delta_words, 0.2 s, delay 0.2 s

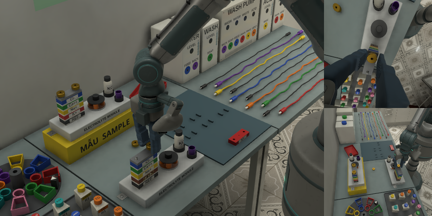R -39 794 1009, 2 100 -3, 74 -3 -68, 28. Base. Camera 943, -1 55 84, 100 2 0

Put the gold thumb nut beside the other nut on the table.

R left 1 up 1 away 3 tipaway 1 tipleft 1 close 1 B500500500
